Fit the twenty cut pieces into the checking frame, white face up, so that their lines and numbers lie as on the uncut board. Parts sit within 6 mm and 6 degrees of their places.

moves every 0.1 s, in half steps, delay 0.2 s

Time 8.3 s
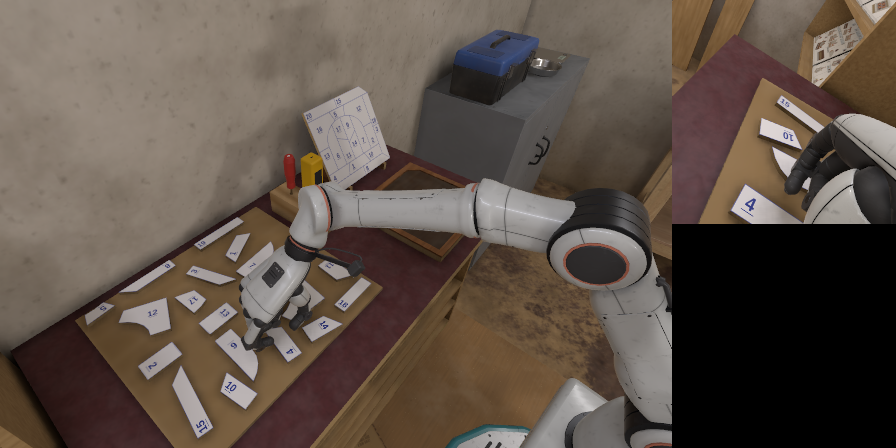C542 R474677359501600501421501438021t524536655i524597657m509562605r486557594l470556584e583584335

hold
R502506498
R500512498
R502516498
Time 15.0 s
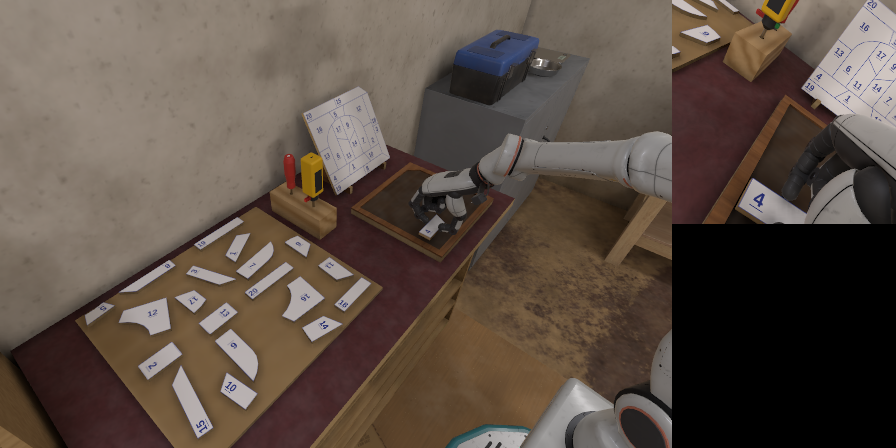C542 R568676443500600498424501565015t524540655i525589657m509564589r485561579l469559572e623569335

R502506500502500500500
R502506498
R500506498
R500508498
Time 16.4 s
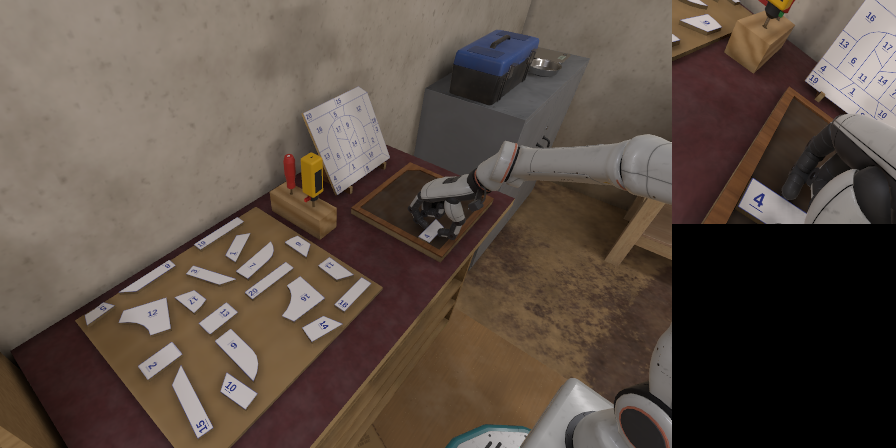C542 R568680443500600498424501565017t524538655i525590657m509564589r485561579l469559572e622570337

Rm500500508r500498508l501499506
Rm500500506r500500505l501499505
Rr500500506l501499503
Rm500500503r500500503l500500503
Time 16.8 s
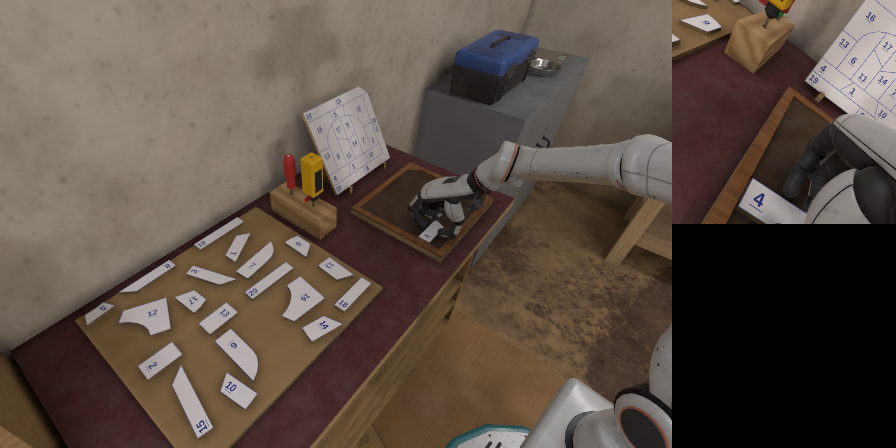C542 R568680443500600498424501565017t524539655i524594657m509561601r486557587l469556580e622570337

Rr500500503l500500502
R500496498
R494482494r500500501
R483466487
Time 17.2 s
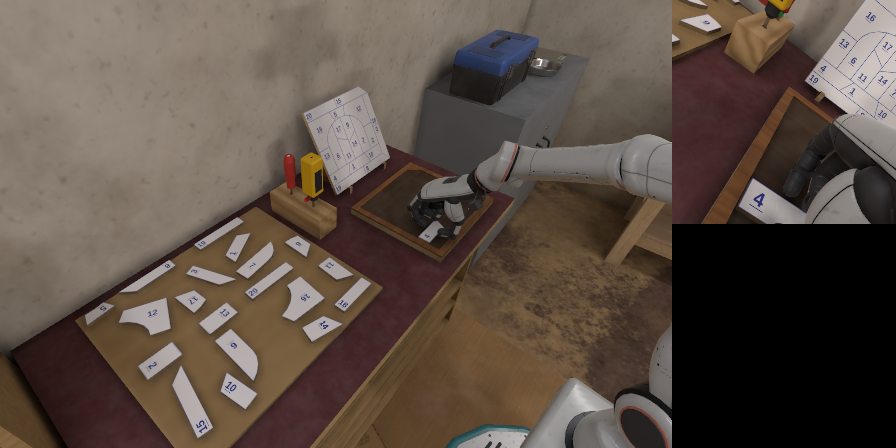C542 R568680443500600498424501565017t524539655i524594657m509562605r486558593l469556584e622570337

R458458469500494500500
R433458451500486500500t500497500i500503500
R418468440500474500500t499493500i499507500
R414478438500466500500
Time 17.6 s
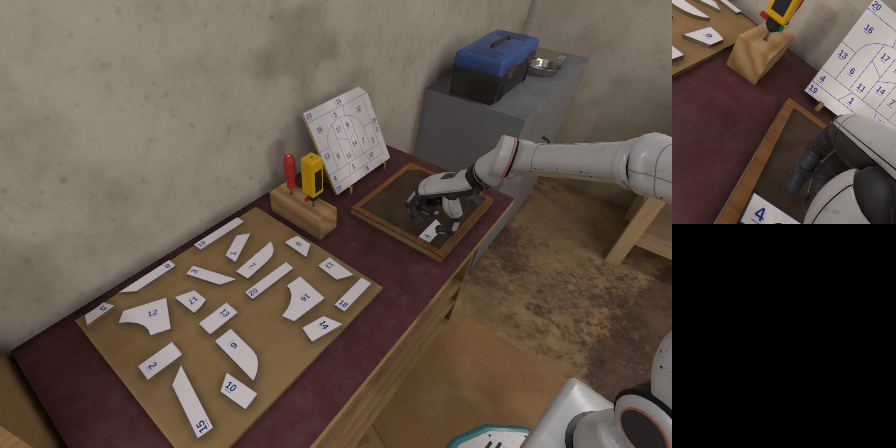C542 R563674439500600499423501564017t524539655i524594657m509562605r486558594l469555584e622569333

R414484436498464500500
R414486436498464502500
R412488436498462504500
R413492434498462502500
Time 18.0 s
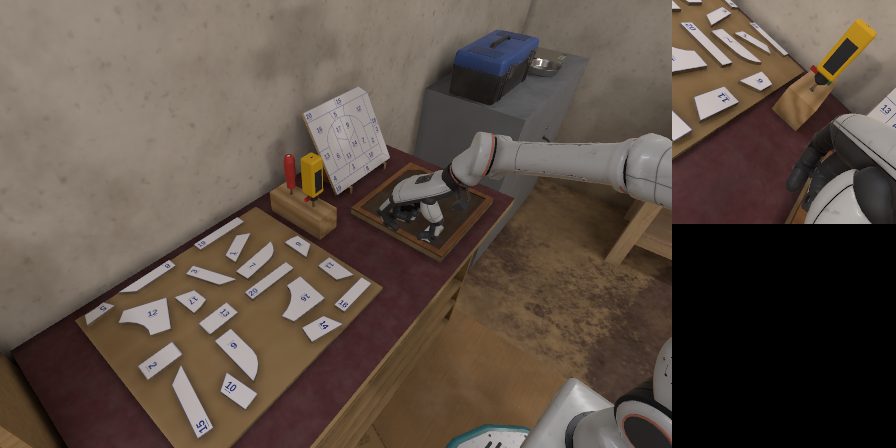C542 R545669426502600499411502546027t523533655i523601657m509562605r486558594l469555584e620568330

R415492434498464502500
R413492434498464502500
R412494436500464504500
R415498434500464504500
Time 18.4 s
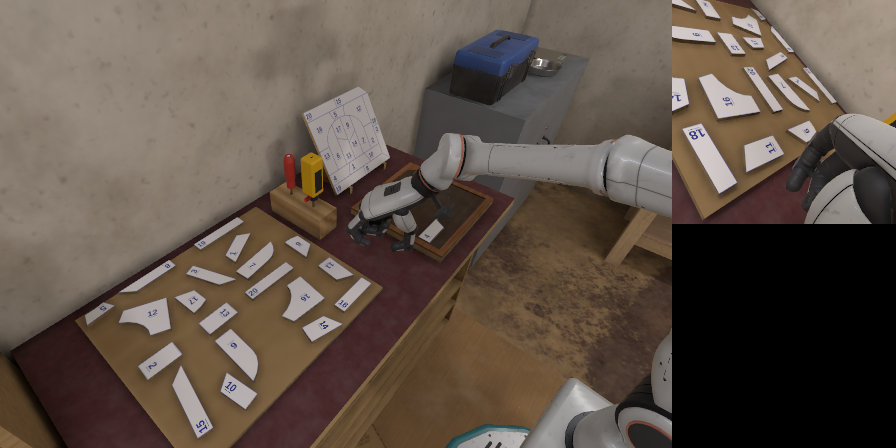C542 R527667411502600499402502520027t523532655i523601657m509562605r486557594l469555584e615569331

R415500434498464504500
R413502434498462502500
R416506436498462502500
R415508434498464504500
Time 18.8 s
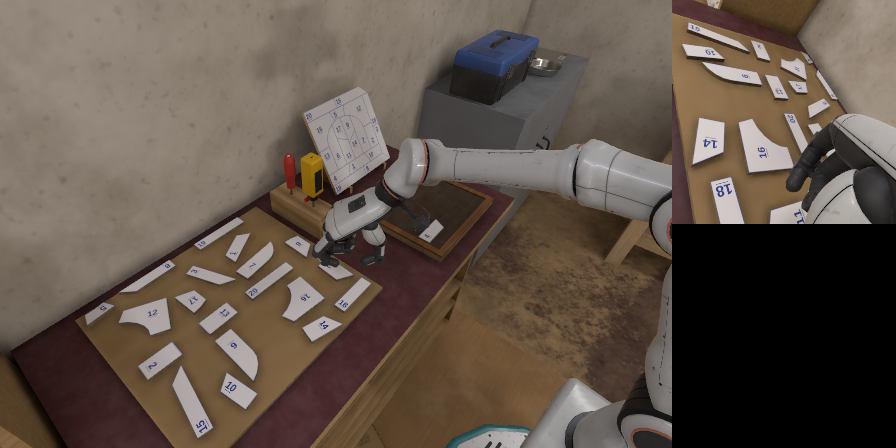C542 R507666397502600500400502492027t523532655i523601657m509562605r486557594l469555584e607571333

R415510434498464504500
R415510434498464502500
R416512436498464502500
R414516438498464504500
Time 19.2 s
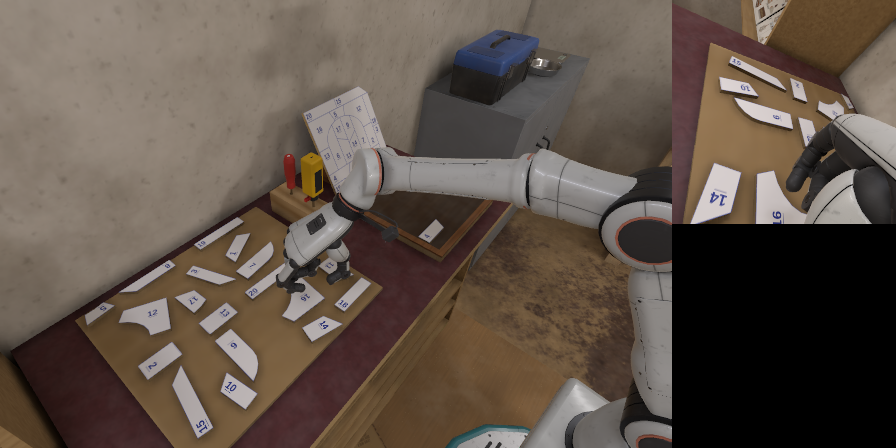C542 R489668382502600501406502465027t523532655i523601657m509562605r486557594l469555584e595577336

R416518438498464504500
R416520438500464504500
R416522438500468504500
R424524442500472502500
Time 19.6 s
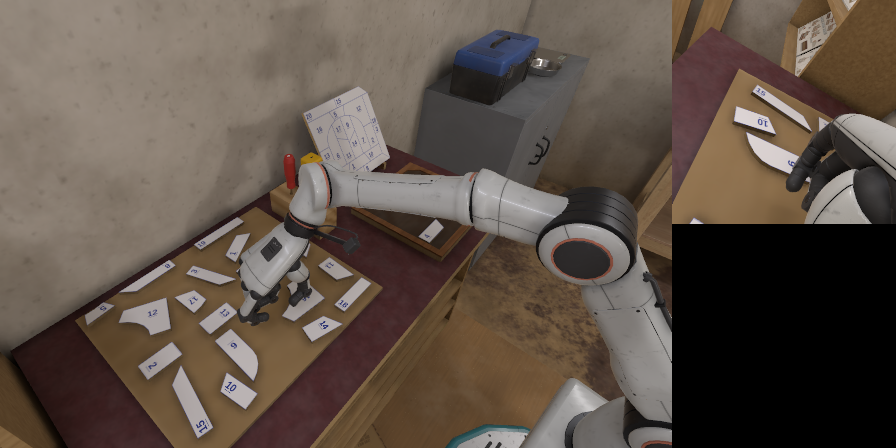C542 R470671368502600501419502441027t523532655i523601657m509562605r486557594l469555584e580587339

R443524456498484502500
R464524473
R485512489
R498502498
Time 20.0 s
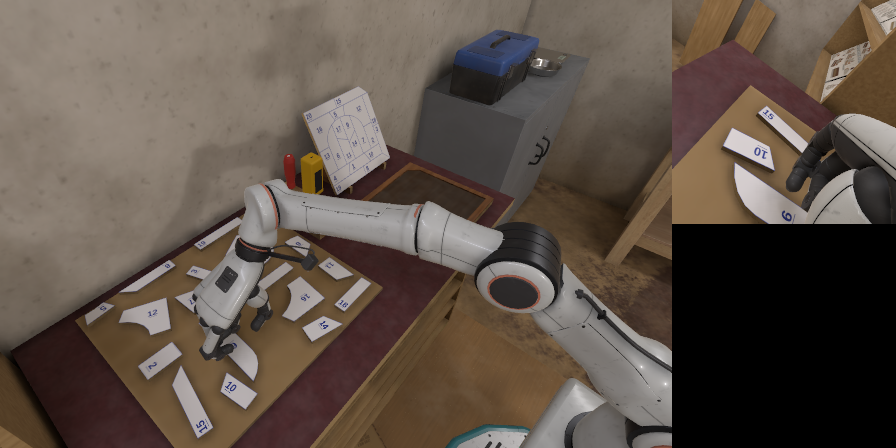C542 R454677355502600501433502426027t523532655i523601657m509562605r486558594l469555584e565603339

hold
R504496502500500502500
R502498500
hold
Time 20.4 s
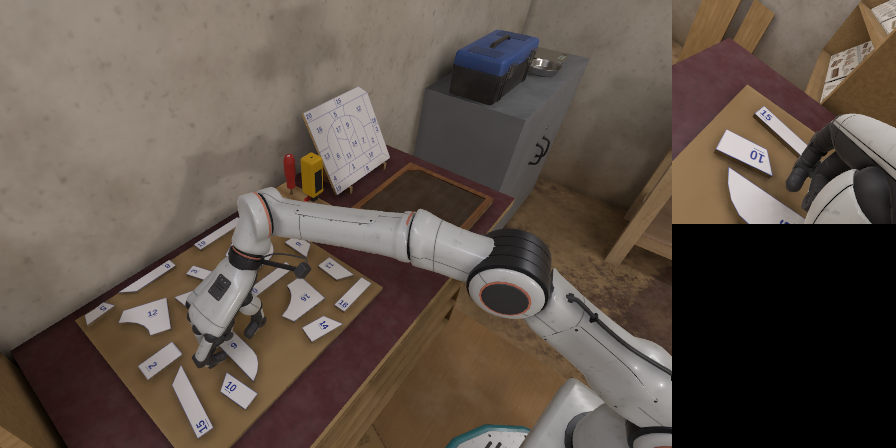C542 R452678354501600500433501426027t523532655i523601657m509562605r486557594l469555584e563604339

R504504500498500504500
R506512502493500508500
R506516502
R504518500
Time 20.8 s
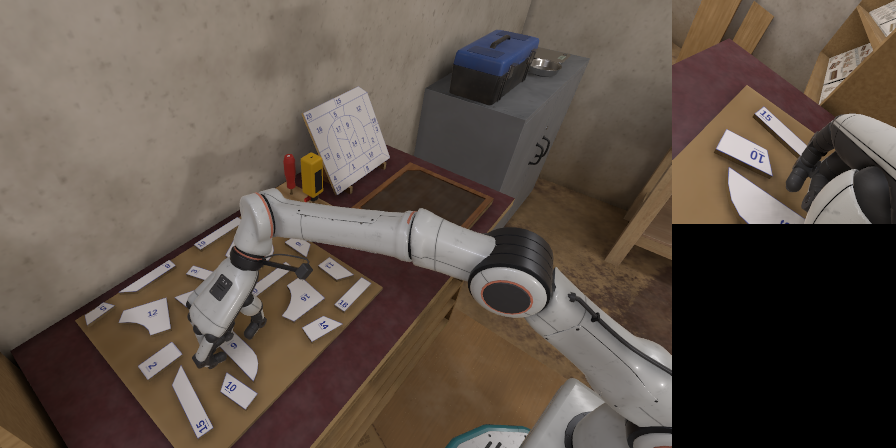C542 R451679354499600499433499426027t523532655i523601657m509562605r486558594l469555584e564604339

R502516498
R502512500
R502506500
R504504500
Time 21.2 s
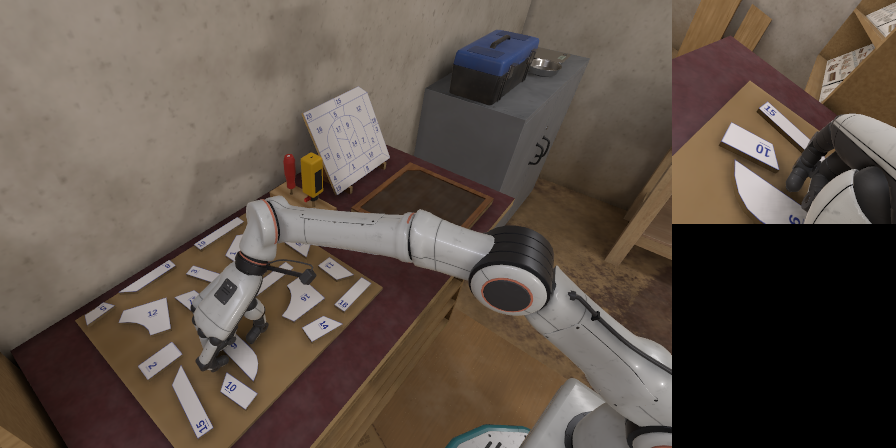C542 R452683354497600498433496426027t523532655i523601657m509562605r486557594l469555584e564604340

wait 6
R504498500
hold
hold
hold
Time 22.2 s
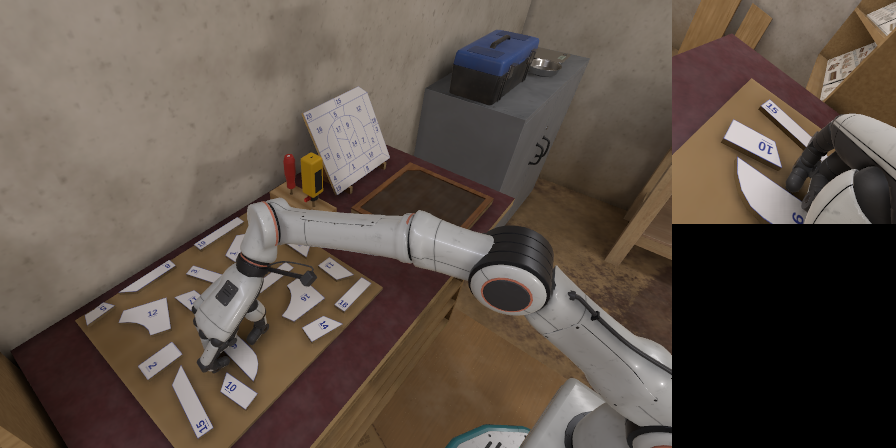C542 R452684354497600498433496426027t523532655i523601657m509562605r486557594l469555584e564604340

hold
R502502500
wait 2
R500496498504500496500
R498492498506500494500
R500490498
hold
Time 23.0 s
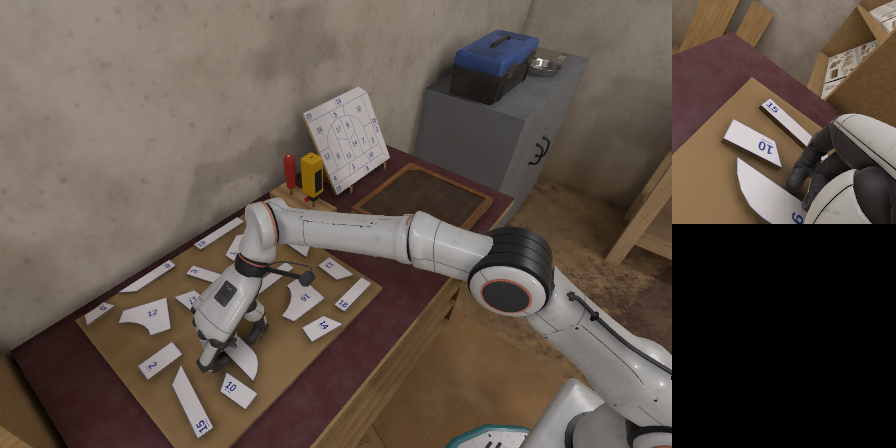C542 R452684354499600500433499426027t523532655i523601657m509562605r486557594l469555584e564604340

hold
hold
Rt501508500i501495500
R502496498i501490500
Ri502489500
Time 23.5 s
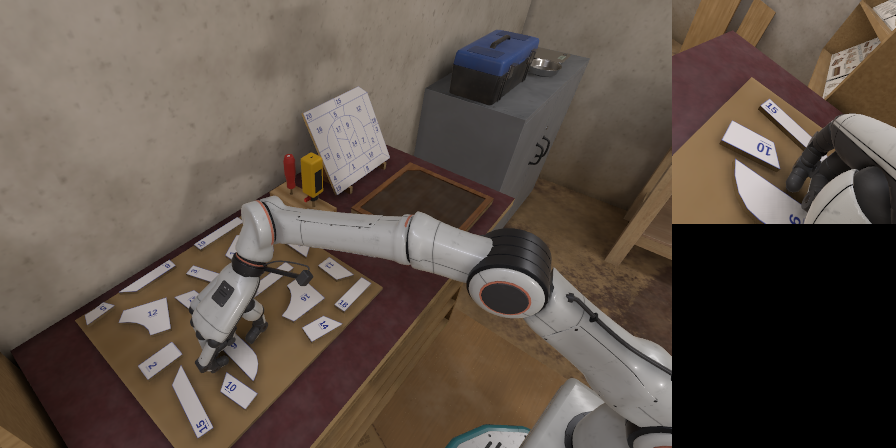C542 R452683354500600500433500426028t523532655i523601657m509562605r486557594l469555584e563604339

Ri500495500
Rt500502498i500497498m500500499r500500499l501500499
Rt501507496i501494496m500500495r500500496l501501496
Rt501512495i502490494
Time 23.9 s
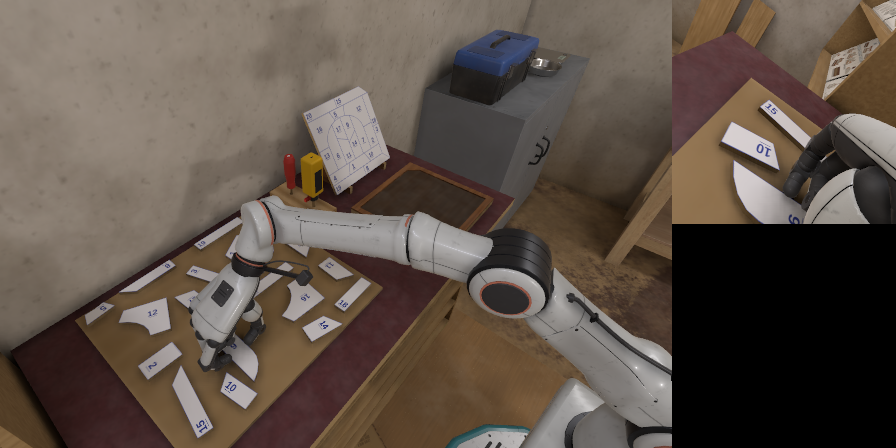C542 R451683354500600500433500426018t524538656i524593658m509562605r486557594l469555584e563604339

Rt501511496i502490495m500500495r500500496l501501496
Rt501513496i502488496m500500496r500500496l501501497
Rm500500496r500500496l501501497
Rm500500496r500501496l500501497
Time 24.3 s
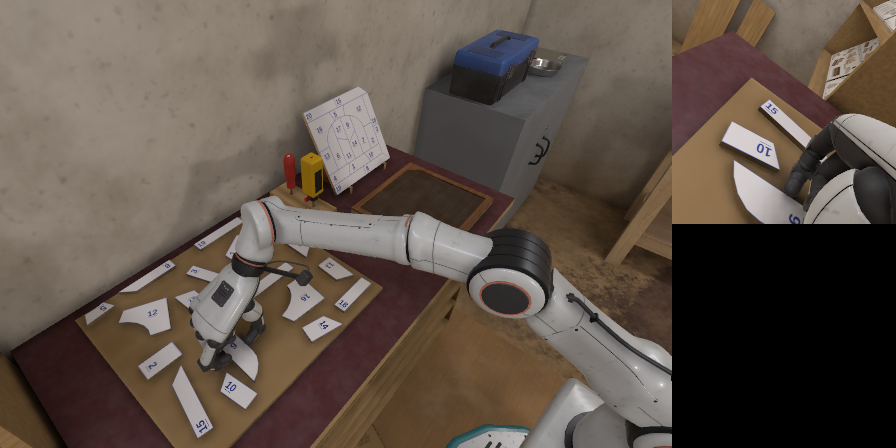C542 R451683354500600500433500426018t524538654i524593656m509562600r486558589l470557580e563604339

Ri502488495m500500496r500501496l500501497
Rm500500496r499501496l500501497
R504488502m500500496r499501496l500501497
R506468504
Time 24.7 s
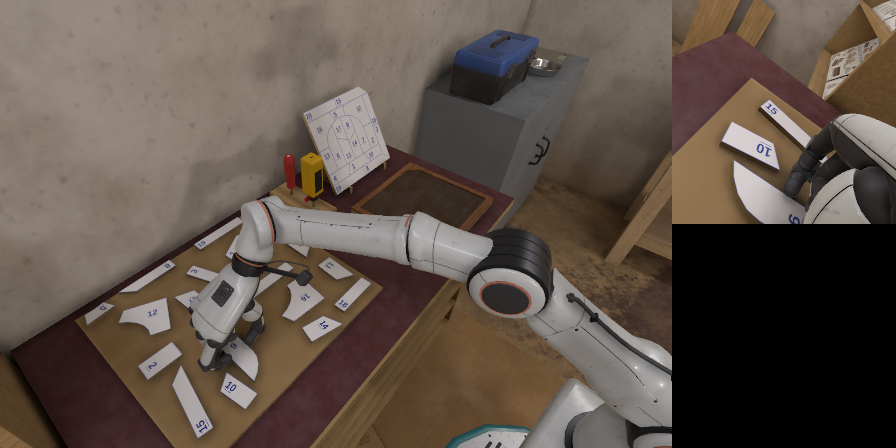C542 R451683354500600500433500426018t524538655i524593657m509562594r486558584l470558576e563604339

R511448509500508500500m500502497r500502498l500501498
R519440515500524498500
R528442524500536498500
R536450533500538500500
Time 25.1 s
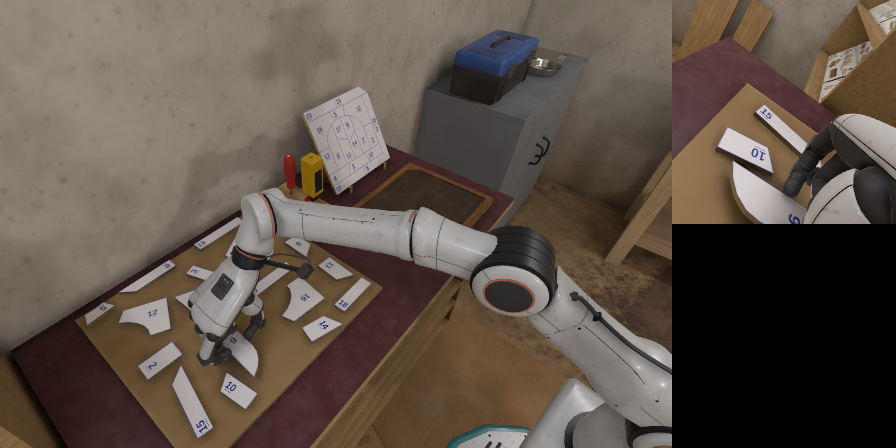C542 R452677355500600500431500427018t524538655i524593657m509563590r486559580l469559573e565602339

R543458537502538500500
R547468542502538500500
R547474544500538500500
R549482546500538500500
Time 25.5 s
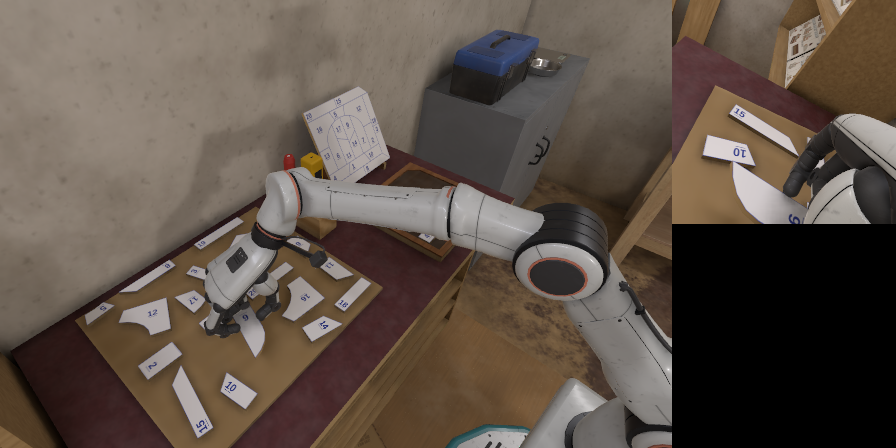C542 R459667361501600500414501449019t524538655i524593657m509564589r486560580l469560572e576589336

R551486546502538500500
R551490548502538498500
R551492548502538498500
R551496548502538498500
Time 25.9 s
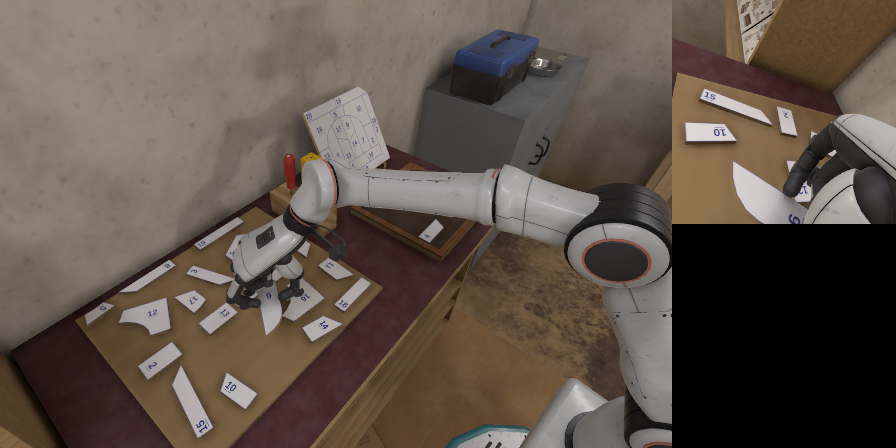C542 R469663371500600499403500476019t524538655i524593657m509564589r486560580l469560572e588580334

R551498546502538500500
R551500548502538498500
R551502548502538498500
R551502548502538498500
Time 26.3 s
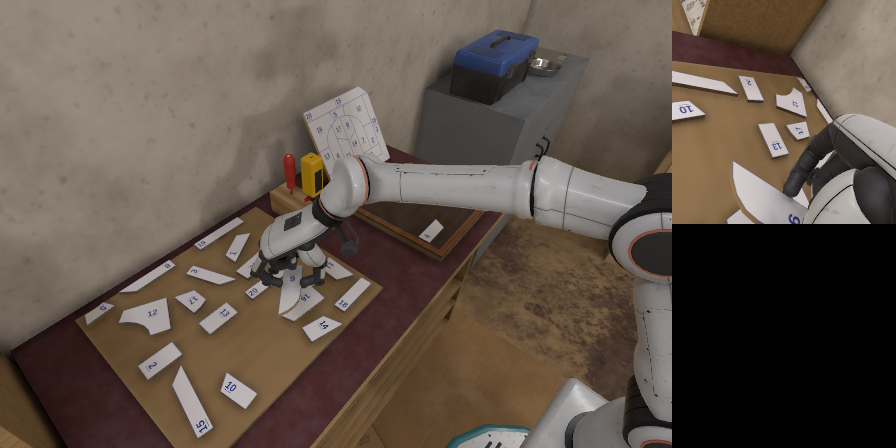C542 R480662382500600499400500506019t524538655i524593657m509564589r486560580l469560572e597574331

R551504548502538498500
R549506548502538498500
R549508550502538498500
R549508550502538498500
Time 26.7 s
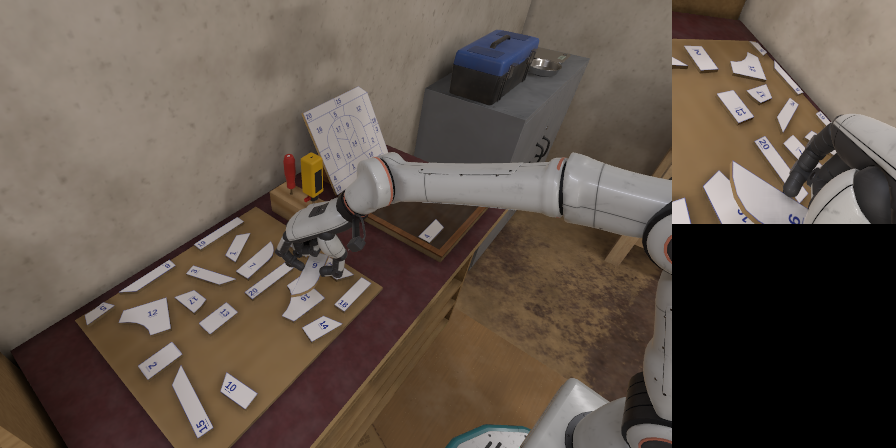C542 R490663392500600499406500534019t524538655i524593657m509564589r486560580l469560572e604571328

R548510552502538498500
R546510553502538498500
R544508553502538498500
R544502555502538498500
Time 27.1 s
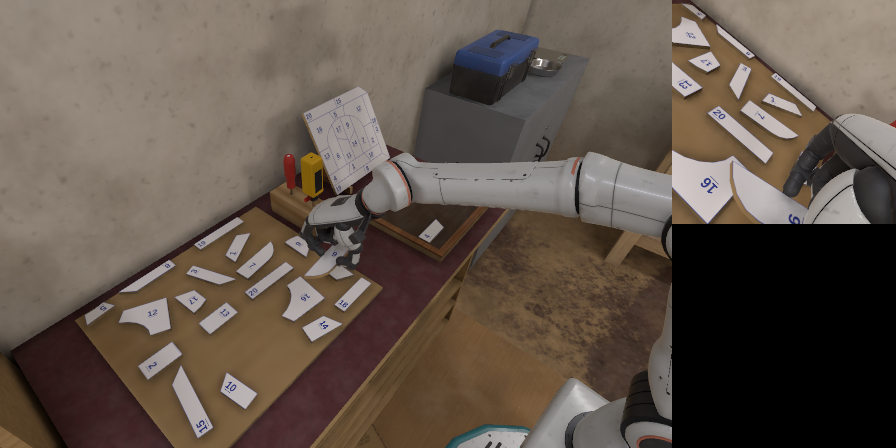C542 R500665403499600499420500560019t524538655i524593657m509564589r486560580l469560572e607570327

R544498553502538498500
R546492551502540496500
R549486548502540496500
R551484548502538498500
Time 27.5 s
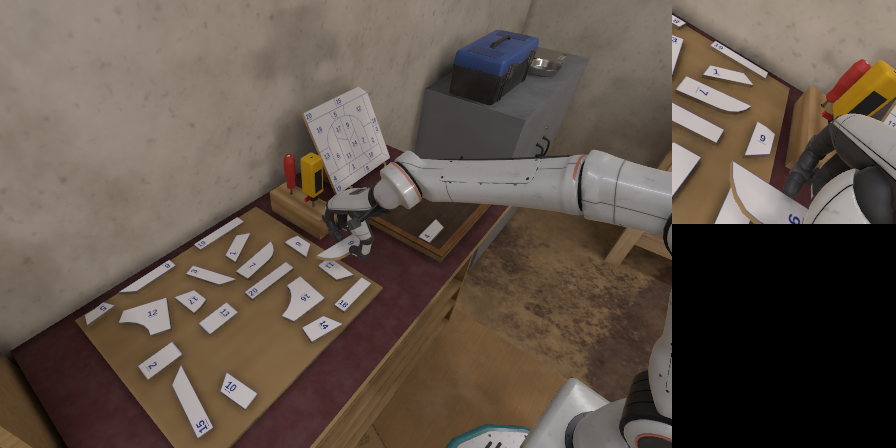C542 R509666415498600498440500580019t524538655i524593657m509564589r486560580l469560572e608570328

R551484548502538498500
R551484546500540498500
R551486546500540496500
R551488546502538496500
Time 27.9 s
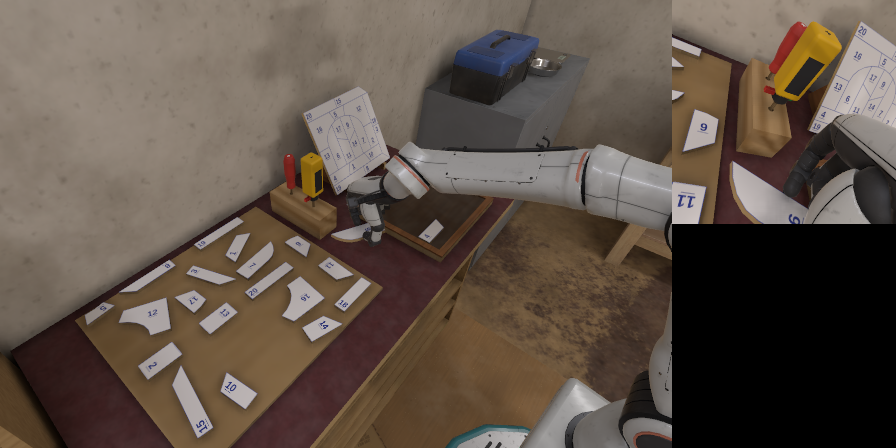C542 R520663425498600499466501594019t524538655i524593657m509564589r486560580l469560572e609570329

R553490546502538496500
R555492544500538498500
R553494546500540498500
R553498546502540498500
